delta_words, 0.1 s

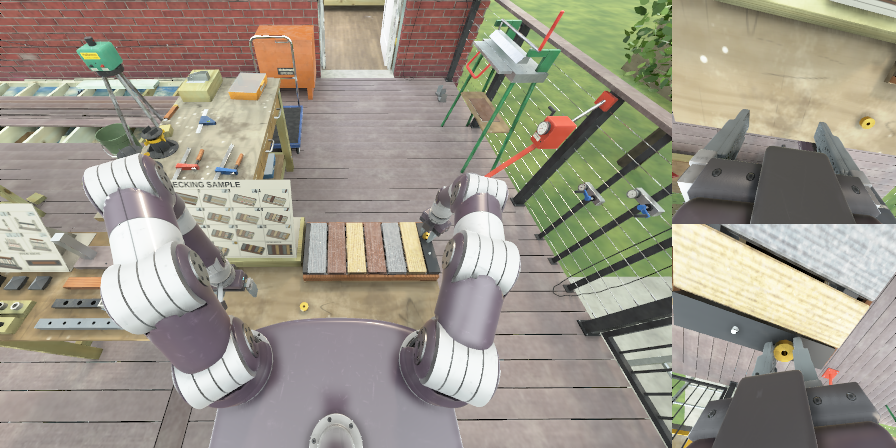R 356 803 507, 0 100 1, -55 0 83, 27. L -315 767 269, 0 100 1, 100 0 1, 94. Base. Head 0 55. Camera 882, 0 82 57, 100 0 0

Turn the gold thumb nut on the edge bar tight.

R right 0 cw 27 close 27 L right 0 open 1 B500500500 E500500
